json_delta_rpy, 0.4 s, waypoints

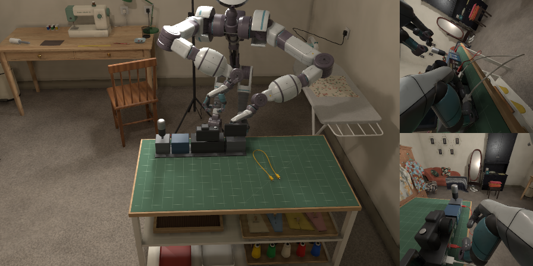R 687 21 177, 49 7 -87, 14 -99 0, 15, tips 24 33 133, 26 83 135, 9 54 93. L 708 172 40, 52 11 -84, -30 95 -6, 6, tips 28 -39 133, 27 -73 135, 9 -56 78. Base. Camera 2454 407 1319, -79 -21 -58, -25 97 -1

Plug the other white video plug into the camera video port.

{"right": {"position": {"x": 1.8, "y": 0.3, "z": -1.2}, "rotation": {"roll": 0.0, "pitch": 0.1, "yaw": 0.0}, "thumb": {"thumb_x": 0.3, "thumb_y": -0.6, "thumb_z": 0.0}, "index": {"index_x": 0.0, "index_y": -0.1, "index_z": 0.0}, "middle": {"middle_x": 0.0, "middle_y": 0.3, "middle_z": -0.7}}, "left": {"position": {"x": 7.4, "y": 4.0, "z": -0.8}, "rotation": {"roll": -1.4, "pitch": 3.7, "yaw": -4.3}, "grip": 0.00, "thumb": {"thumb_x": -0.4, "thumb_y": -24.4, "thumb_z": -12.0}, "index": {"index_x": 4.3, "index_y": 22.3, "index_z": -15.0}, "middle": {"middle_x": 0.0, "middle_y": 0.0, "middle_z": 0.1}}, "base": {"forward": -0.1, "left": 0.0, "turn_left": 0.0}}
